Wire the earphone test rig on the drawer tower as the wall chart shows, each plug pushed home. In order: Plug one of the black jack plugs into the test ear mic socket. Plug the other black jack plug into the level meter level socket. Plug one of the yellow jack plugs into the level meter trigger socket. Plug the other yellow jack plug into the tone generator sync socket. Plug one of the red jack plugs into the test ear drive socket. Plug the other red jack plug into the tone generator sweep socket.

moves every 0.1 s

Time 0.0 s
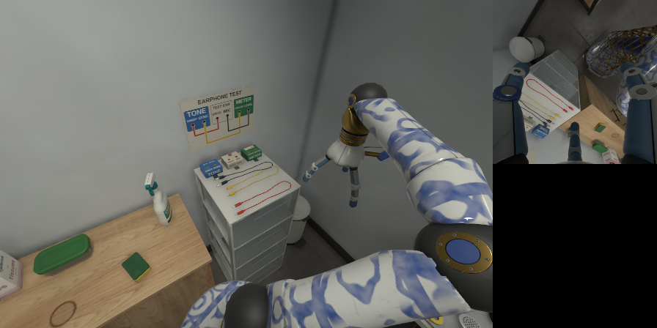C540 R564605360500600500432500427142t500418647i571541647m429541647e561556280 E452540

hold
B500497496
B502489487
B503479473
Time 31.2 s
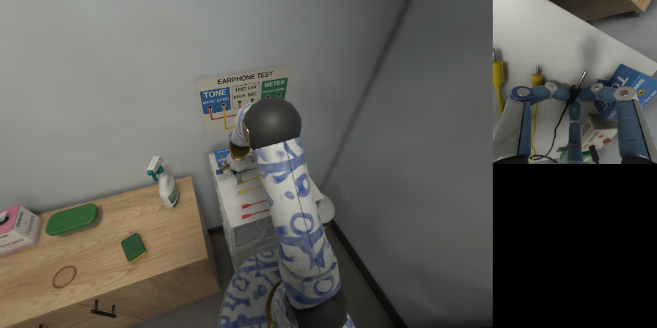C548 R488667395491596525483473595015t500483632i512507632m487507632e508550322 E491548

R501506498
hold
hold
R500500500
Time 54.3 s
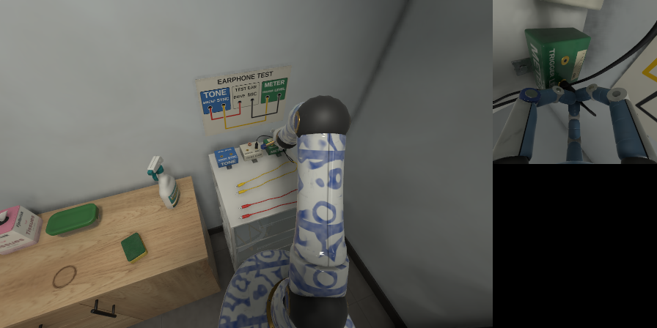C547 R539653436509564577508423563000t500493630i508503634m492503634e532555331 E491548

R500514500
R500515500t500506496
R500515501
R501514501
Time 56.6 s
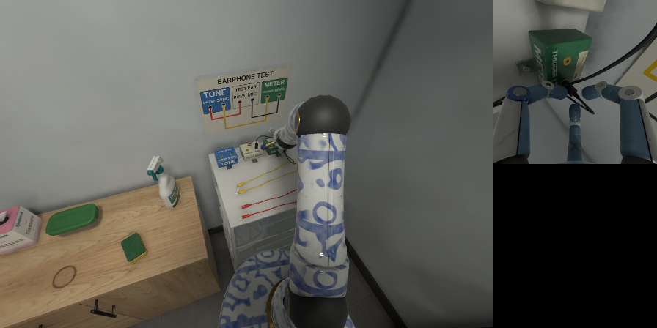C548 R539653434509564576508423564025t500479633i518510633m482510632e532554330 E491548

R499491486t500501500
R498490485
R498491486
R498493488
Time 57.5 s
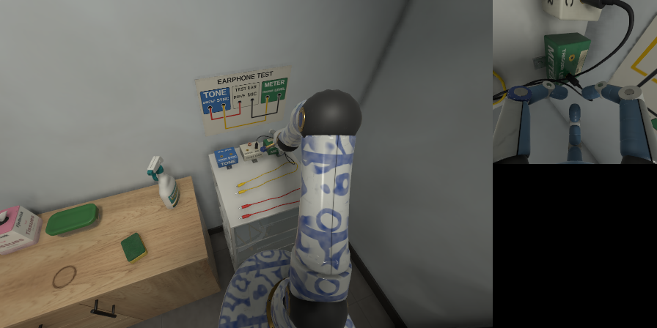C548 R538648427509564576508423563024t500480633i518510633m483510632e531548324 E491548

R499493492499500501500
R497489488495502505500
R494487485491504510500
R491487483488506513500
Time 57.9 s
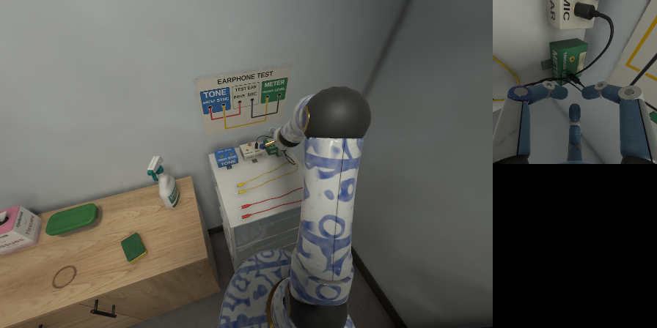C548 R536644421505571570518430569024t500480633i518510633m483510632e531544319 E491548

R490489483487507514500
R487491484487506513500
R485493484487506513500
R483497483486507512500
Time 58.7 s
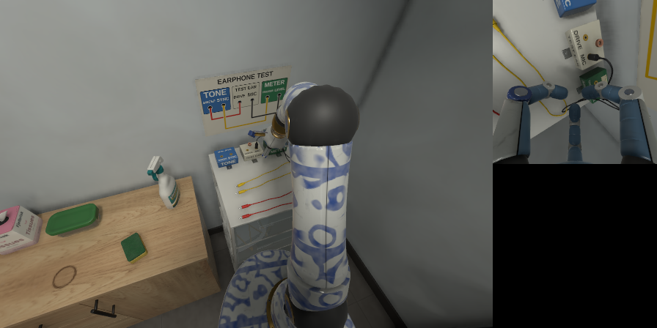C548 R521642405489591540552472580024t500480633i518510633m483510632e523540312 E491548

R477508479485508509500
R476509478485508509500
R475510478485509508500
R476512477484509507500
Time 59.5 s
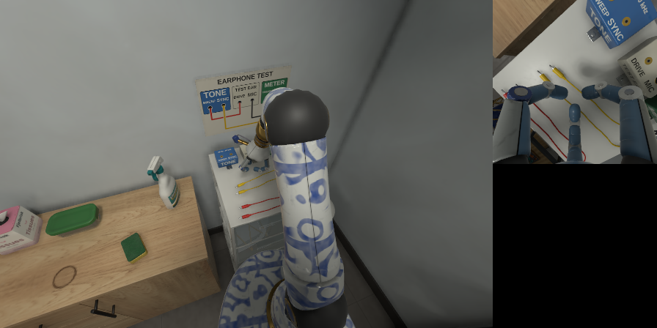C548 R501652386474597502573518565024t500480633i518510633m483510632e516545317 E491548

R483516483484508504500
R487515488485508504500
R491513492486507503500
R495509496489505502500
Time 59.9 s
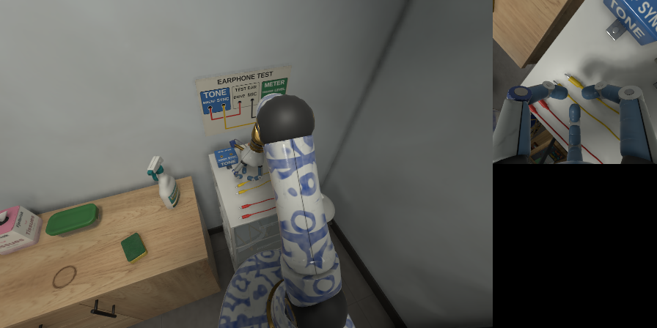C548 R496658381469594485579534552024t500480633i518510633m483510632e514550324 E491548

R497506498493504501500
R498503499
hold
R500500500
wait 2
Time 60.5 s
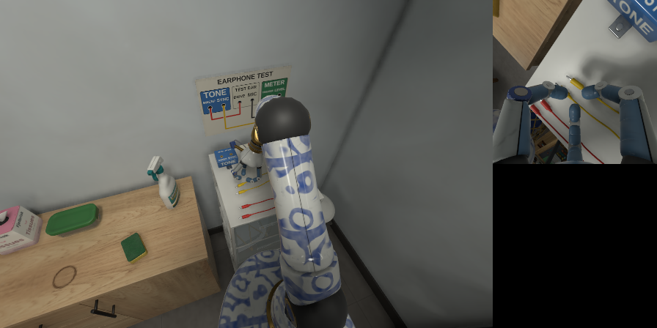C548 R495660381468593482580536548024t500480633i518510633m483510632e513553326 E491548

R500500500
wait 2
R500504501
R500509501
R500514501500501501500
R500516500
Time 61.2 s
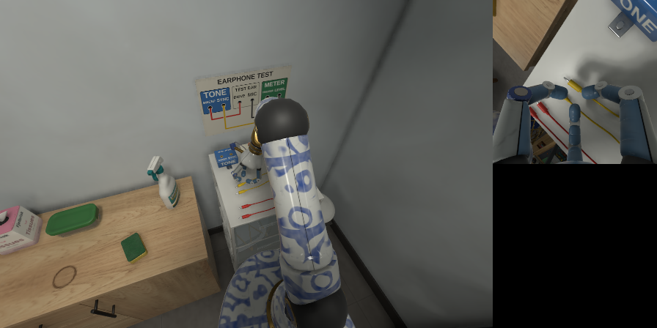C548 R495663381468593482580537548024t500480633i518510633m483510632e513554328 E491548

R500516500500501500500
R500515500
R500511500
R500508500
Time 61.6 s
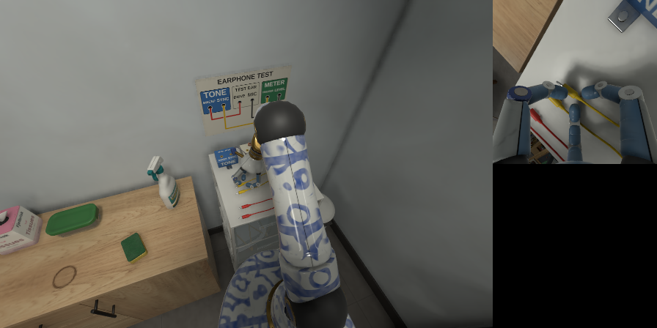C548 R495669381468593482580537547024t500480633i518510633m483510632e513557331 E491548

R500504500
hold
Rt500505500i496498500m504498500
hold
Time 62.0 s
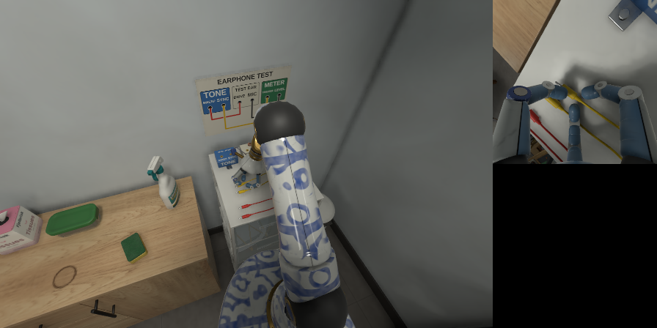C547 R495670381468593482580537547023t500480632i517509632m483509632e513558331 E491548

Ri496498500
Rt500503501i496498500m504498500
Ri496498500m504498500
Rt500502501i496498500m504498500
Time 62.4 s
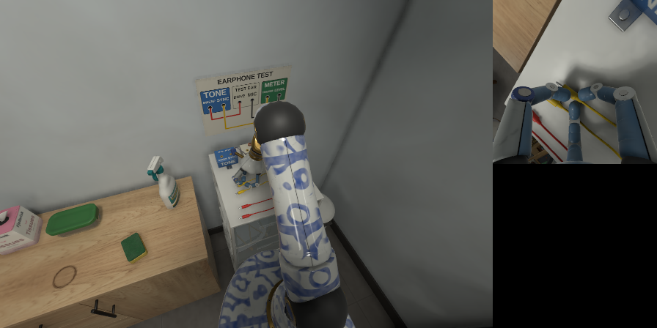C547 R495670381467593482580537547013t500485631i512507633m487507632e513558331 E491548

Rt500502501m504498500
Rt500502502i498499500
Rt500502502i499500500m500501500
R500503500t500502502
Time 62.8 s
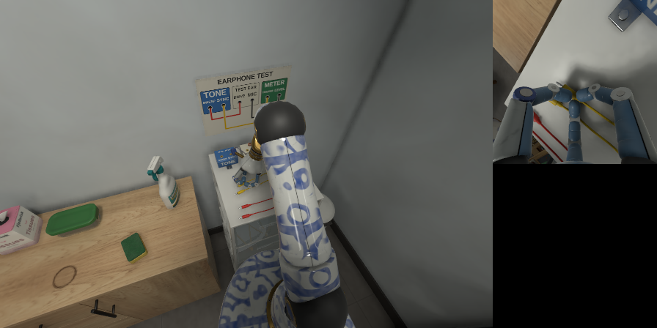C547 R495669381467593482580537547008t500487631i510506633m490505633e513558331 E491548

Rt500502502
Rt500502502
Rt500499501i497498498m503498498
Rt500500501i495496497m505497497
hold
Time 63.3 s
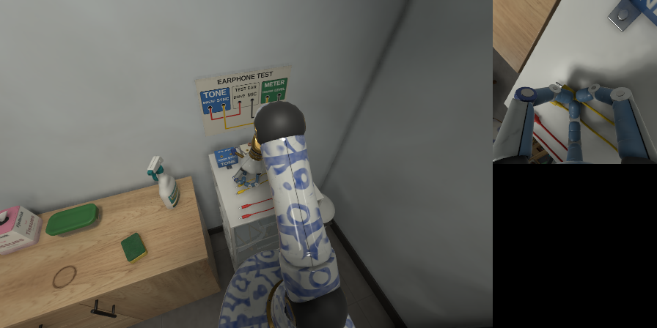C547 R495670381467593482580537547006t500489630i510505633m490505632e513558331 E491548

Rt500500501i495497497
hold
hold
R499501499t500502500i492497494m508497495
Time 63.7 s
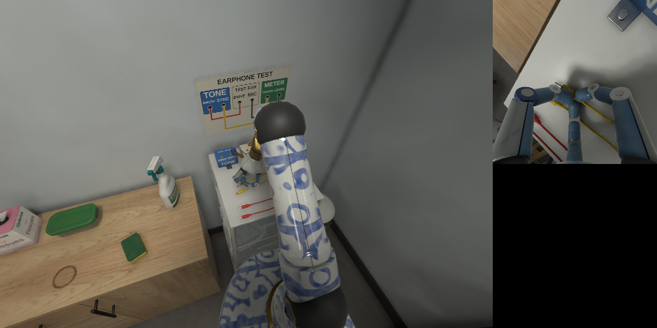C547 R495670381467593482580537547006t500489629i510504633m490505632e513558331 E491548

R500499499t500503500i491496493m509496494
R500495500i490496493
R500492500t500503500i489495492m510495493
R500489500t500503499m511495492
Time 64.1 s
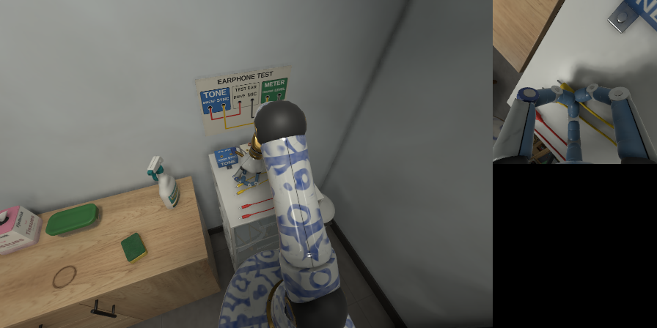C548 R495667381468593482580537547002t500492629i509503632m491503632e513557330 E491548

R500488500t500503499i488495492m511496492
R500487500
R500487500m512496492
R500492500t500503499
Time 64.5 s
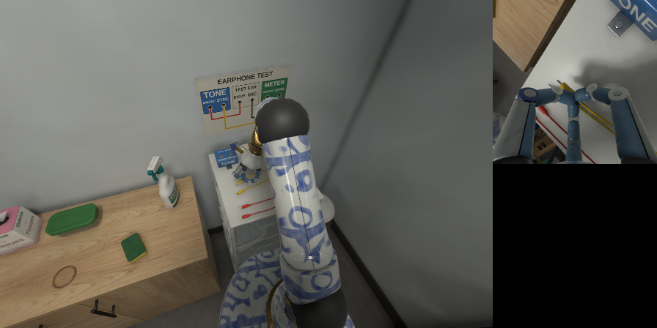C548 R495662381468593482580537547002t500492629i509503633m491503632e513554328 E491548

R500497500
Rt500504499m512495492
Rt500503500i489496493m511496493
R500499500t500502500i490497494m509497494
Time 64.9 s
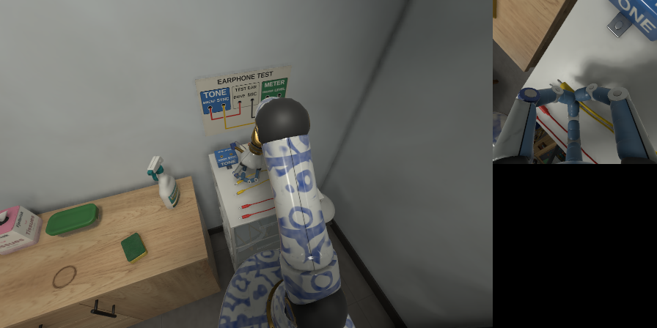C548 R495662381468593482580537547001t500492630i509503633m491503633e513554328 E491548

R501495501
R502490502501499500500i490496493m510497493
R504483505507495501500
R506479507513491501500
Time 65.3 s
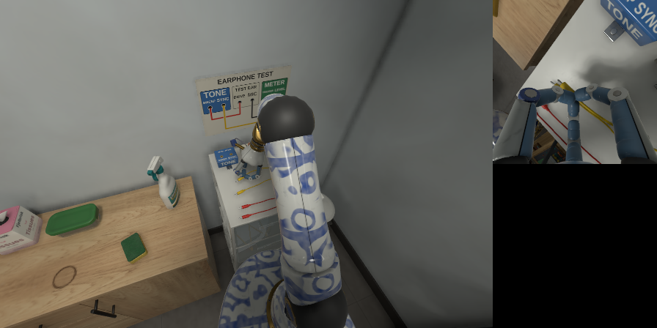C548 R496658382468593485579535551001t500492630i509503633m491503633e514552325 E491548

R509478508516490501500
R510480509516489501500
R511482511516489500500
R512484513517489499500
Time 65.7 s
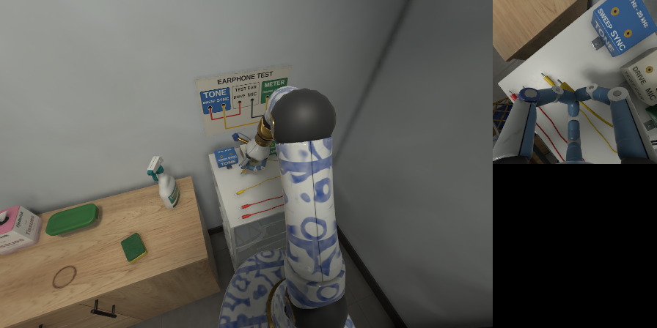C548 R500650387468595502569522569001t500492630i509503633m491503633e518545318 E491548

R514485514517489498500
R515487515516490497500
R516489517516490497500
R515491517516489496500
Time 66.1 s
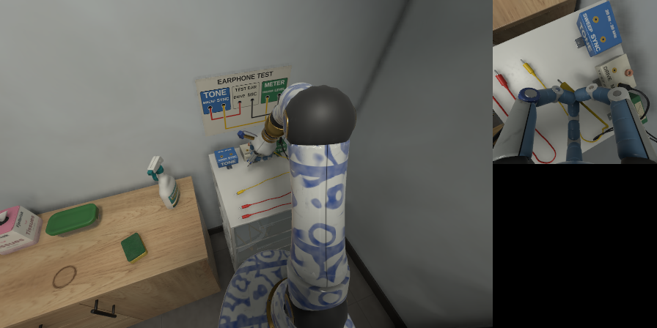C548 R507644394469593522556499583001t500492630i509503633m491503633e523541313 E491548

R516493518517489495500
R517494518517490495500
R516496519516491495500
R516497519516491494500
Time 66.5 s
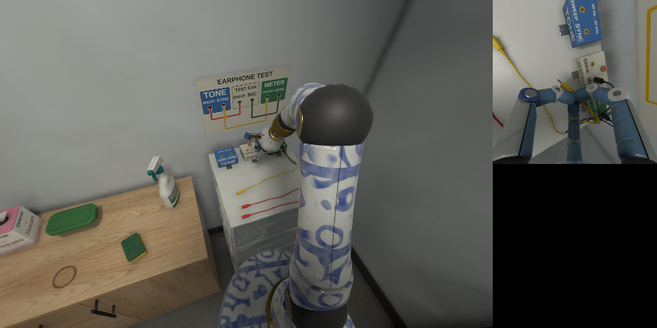C548 R513641403472588539542475587001t500492630i509503633m491503633e527540312 E491548

R516498520516490493500
R516499520516490492500
R515500520515491491500t500503499i489496492m511496493
R513502520515492491500t500504498i488495491m512495491
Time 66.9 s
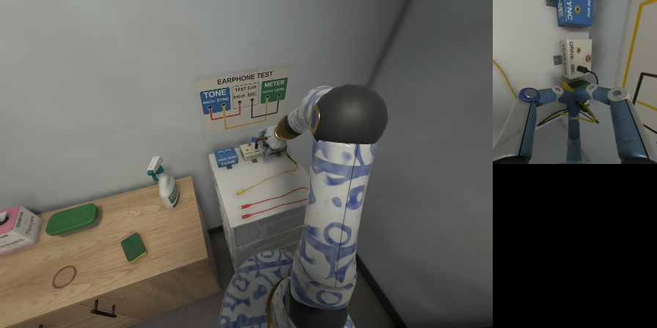C548 R520641412476581554525452584001t500492630i509503634m491503633e533541313 E491548

R512503520516492491500i487494490m513495490
R512504520516492490500t500505497i486494490
R511506519515492489500
R509506519514492489500
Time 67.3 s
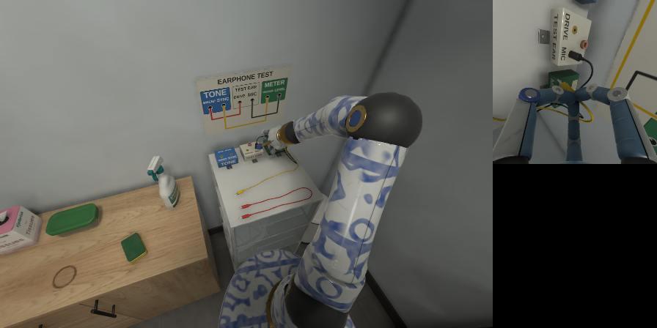C548 R524643419480572566509434575001t500493630i508503634m491503633e549546317 E491548

R508503520515493489500
R506501520515494490500
R504502518511496494500
R501505515
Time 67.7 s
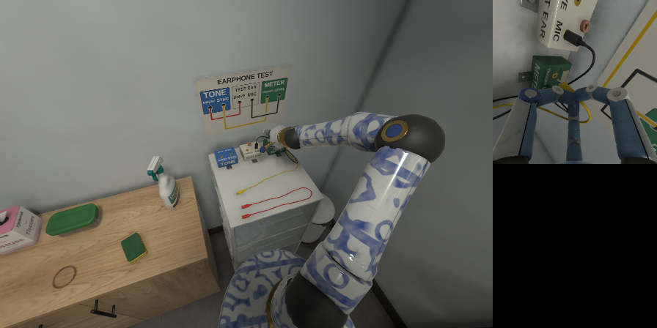C548 R527645428483561577493421561001t500493630i508503634m491503633e569558321 E491548

R500505510501499499500
R499503506
R500501503
hold
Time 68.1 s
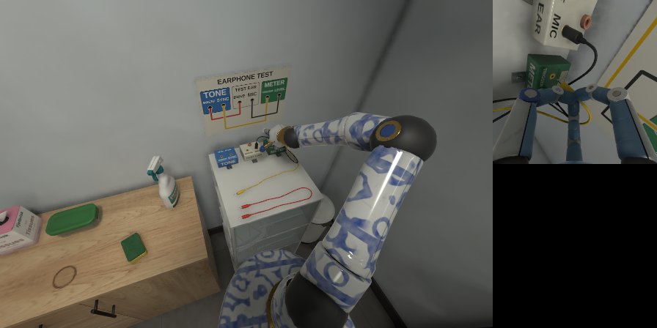C548 R527646431483561577492421561001t500493630i508503634m491503633e568560324 E491548

hold
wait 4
R501505498501499499500
R501509498503498498500
R502509500
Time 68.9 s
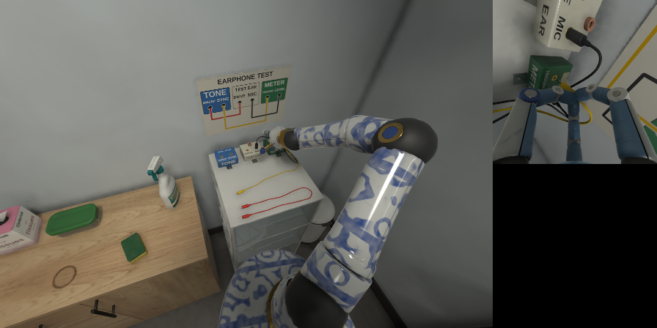C548 R528648430483560578490420560001t500493630i508503634m491503633e571563324 E491548

R502506503
R501504504
R501504504
R501504503
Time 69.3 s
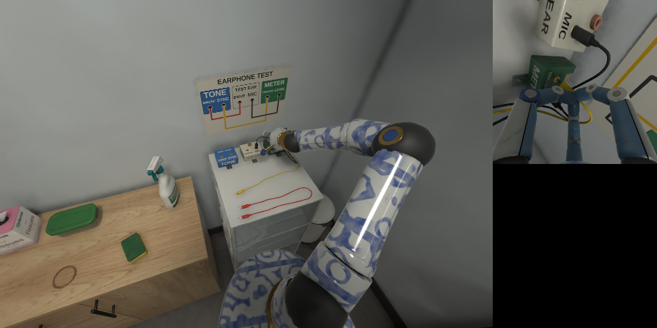C548 R528650432483560578490420559001t500493630i508503634m491503633e572565326 E491548

R501503502
R500502500
R500502499
R500502499m513494490
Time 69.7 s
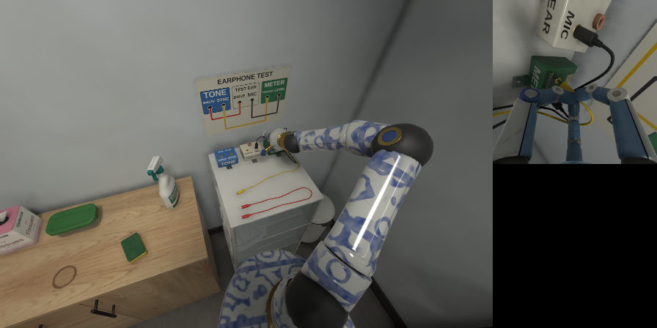C548 R528651432483560578490420559001t500493630i508503634m491503633e573566326 E491548

hold
hold
R499504499t500506496i484493487m516493488
R499506498t500507496i483492486m516492487
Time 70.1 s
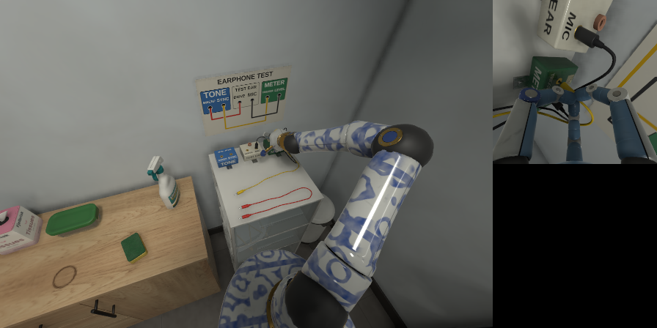C547 R528651432483559579490420559001t500493630i508503634m491503633e573567326 E491548

R499508498
R499509500m517492487e507510502
R500509500e506510503
R500512500m517491486
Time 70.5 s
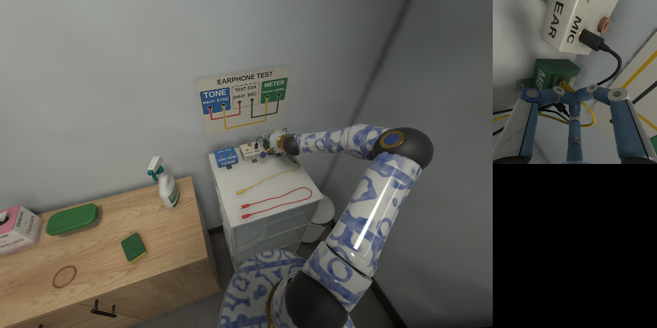C547 R528653432483559579490419558001t500494630i509504634m491505634e575569327 E491548

R499514500
R499515501i482490485
Rt500506496
hold
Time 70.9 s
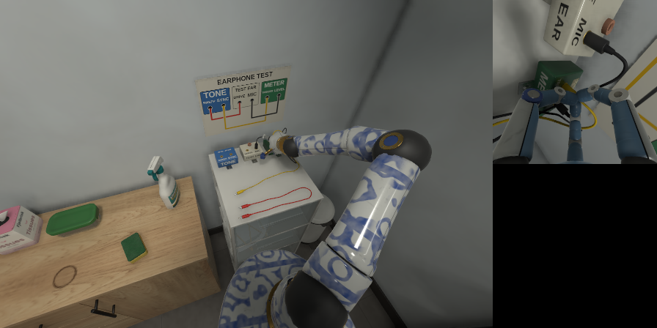C547 R528655432483559579490419558001t500496630i508506634m491506634e576571328 E491548

R499506500t500505496m518489486
R499502500
R499499500
R499496500
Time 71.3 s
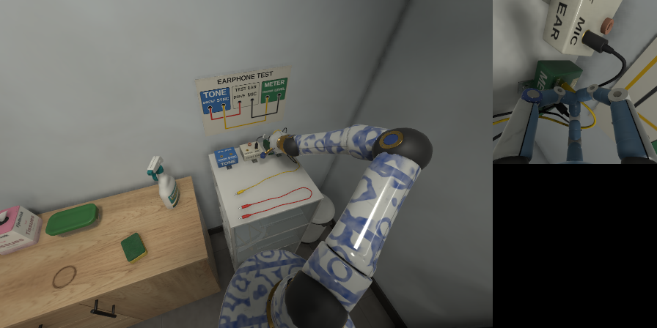C548 R528654432483560579490420559000t500495630i508504634m491504634e575570327 E491548

R499496500i482490485
Rt500507495
hold
hold
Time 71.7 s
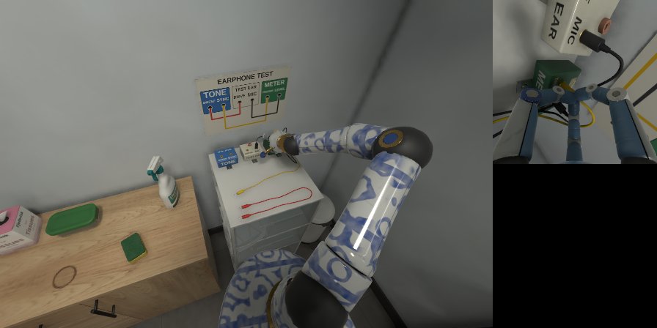C548 R528653432483560578490420559000t500494631i508503635m491503634e574569327 E491548

hold
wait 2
Rt500504497i487495489m513495489
Rt500495500i498501495m502501495
Rt500487503i508506498m493506498
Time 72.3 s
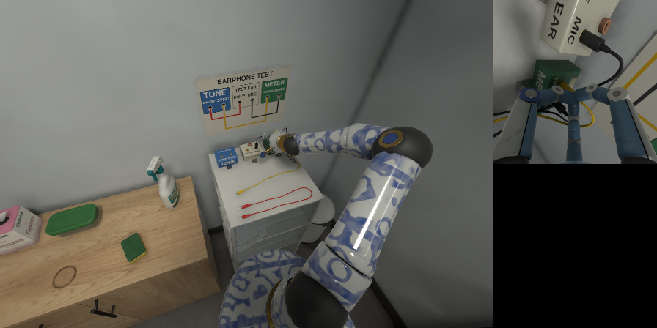C548 R528653432483560578490420559002t500491630i509503633m491503633e574569327 E491548

Rt500487503i509508499m491507499
Rt500491502i510508501m490507501
Rt500497500i505504501m495503501
Ri502501500m499501500
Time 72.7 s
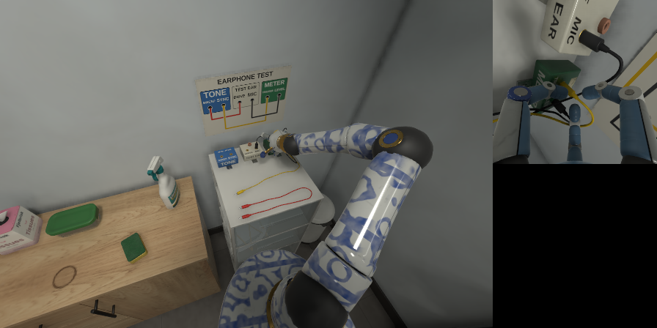C548 R528653432483560578490420559025t500480633i518511633m482510633e574569327 E491548

R500499499
R501497495i500499500
R502495490
R503492486
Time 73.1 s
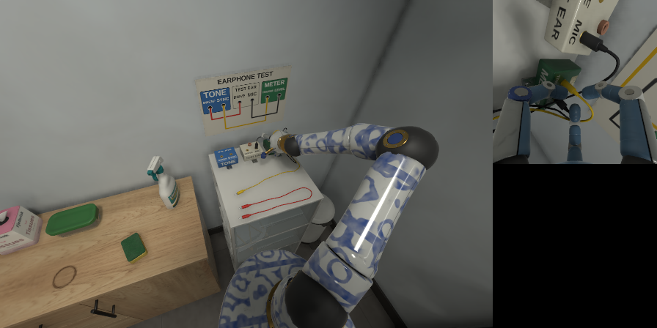C548 R529652429483560578490420559024t500480633i518510633m482510633e575567325 E491548

R503491484
R504492485
R503493487
R502496492
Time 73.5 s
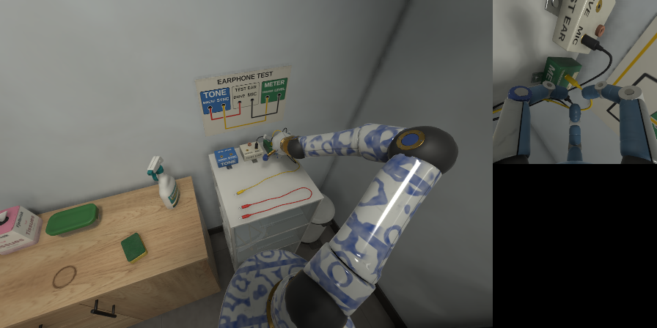C548 R530648423483560578490420559024t500480633i518510633m483510633e577563320 E491548

hold
hold
hold
R500497496
R501494493499500501500
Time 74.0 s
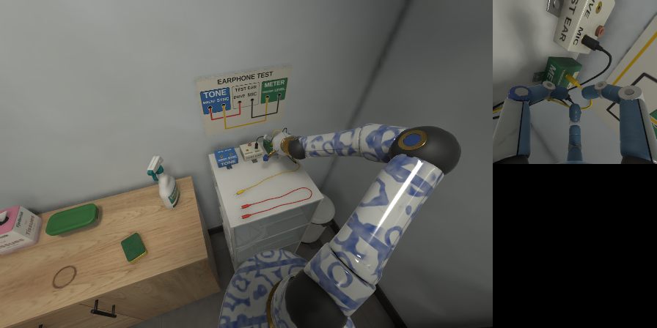C548 R530648423483560578490420559024t500480633i518510633m483510633e577562319 E491548

R501491488495501504500
R499489486490503508500
R497490484487505510500
R495492485486507510500
